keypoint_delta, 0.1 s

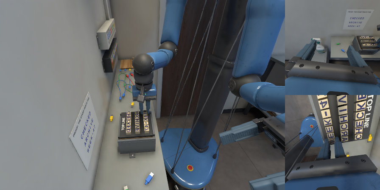R -5 439 481, 0 100 0, -100 0 -6, 17. L 173 260 145, -91 42 -6, 1 16 99, 94. Base. Camera 552, -2 59 80, 100 3 0

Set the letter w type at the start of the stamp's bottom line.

R500502500515501501485501499 L500500500 B500500500
